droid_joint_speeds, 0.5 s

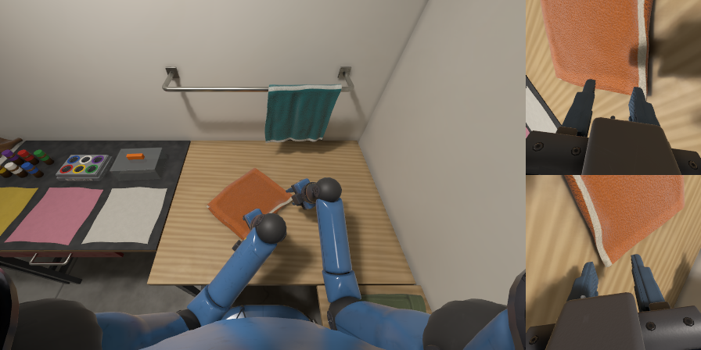R joints -5 4 115 15 -90 -114, 535 -117 735, 45 30 -84, 70 46 54, 43. L joints -45 1 119 -33 -109 -26, 419 44 735, 44 29 -85, -71 -47 -53, 44. Torso joints 657. Base. Head 0 52. Camera 105 0 1416, 62 0 -79, 0 -100 0

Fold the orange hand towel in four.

[-0.05, 0.05, 0.04, -0.09, -0.11, 0.12, 0.54, 0.13, 0.02, 0.07, 0.09, -0.01, -0.18, 0.53, 0.000, 0.000, 0.000, 0.000, 0.00, 0.00]
